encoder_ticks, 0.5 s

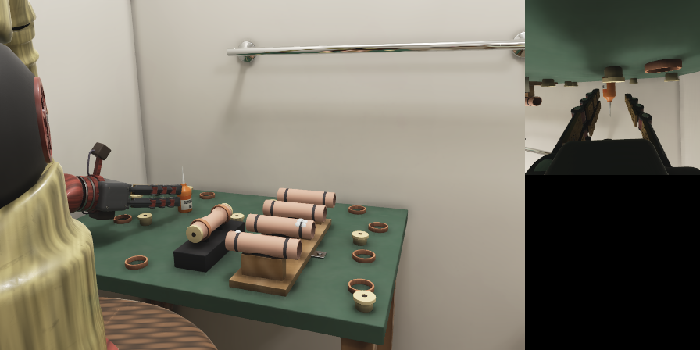R joints -20 16 68 75 -115 65 -20, 696 5 55, 77 -59 -25, 61 79 0, 52. Torso joints 149. Camera -233 -183 336, 97 -3 -26, -4 -100 -2
1817,2229,2821,2897,736,2788,1823,52,149

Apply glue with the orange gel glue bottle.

1822,2230,2821,2897,734,2786,1821,52,149
